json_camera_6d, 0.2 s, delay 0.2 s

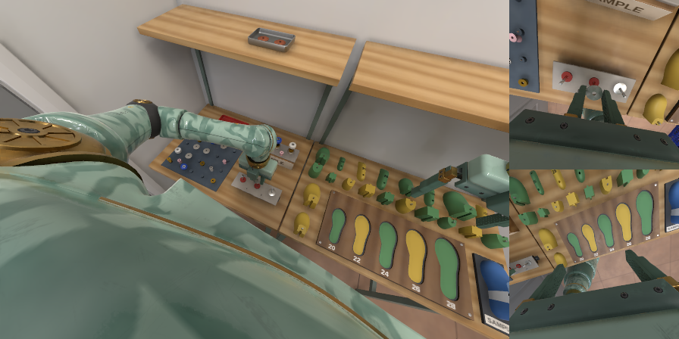R 402 76 350, 0 51 86, 84 46 -27, 110. L 10 33 608, 0 51 86, 90 38 -23, 29. Base. Head 32 59. Camera 632, 0 -51 -86
{"right": {"position": [0.402, 0.076, 0.350], "rotation": [0.537, -0.724, 0.432, 0.843, 0.462, -0.275], "gripper": 0.110}, "left": {"position": [0.010, 0.033, 0.608], "rotation": [0.446, -0.771, 0.455, 0.895, 0.383, -0.229], "gripper": 0.029}, "base": [0.000, 0.000, 0.000], "head": [0.566, 1.034]}

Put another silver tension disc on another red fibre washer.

{"right": {"position": [0.402, 0.076, 0.350], "rotation": [0.537, -0.725, 0.431, 0.843, 0.462, -0.275], "gripper": 0.110}, "left": {"position": [0.009, 0.037, 0.613], "rotation": [0.446, -0.771, 0.455, 0.895, 0.383, -0.229], "gripper": 0.020}, "base": [0.000, 0.000, 0.000], "head": [0.566, 1.034]}
